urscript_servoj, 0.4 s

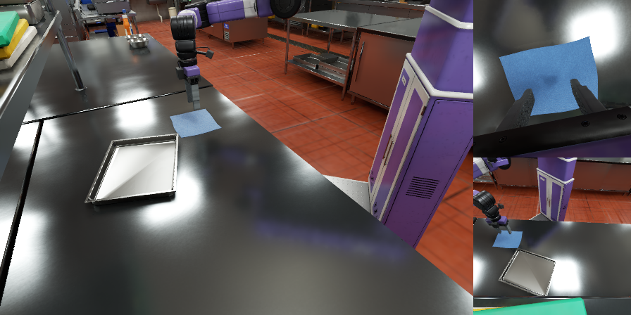R joints 2 82 -92 116 -98 92 -110, 590 349 675, 0 0 -100, -69 73 0, 64. Torso joints 373. Camera 108 1204 1083, 29 -77 -57, -95 -32 -4
servoj([0.0374, 1.4373, -1.5977, 2.0210, -1.7048, 1.6083, -1.9182])
rq_move(107)
set_torso([0.373])

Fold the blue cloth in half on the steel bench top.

servoj([0.0293, 1.3768, -1.6910, 1.9619, -1.8004, 1.5382, -1.9461])
set_torso([0.371])
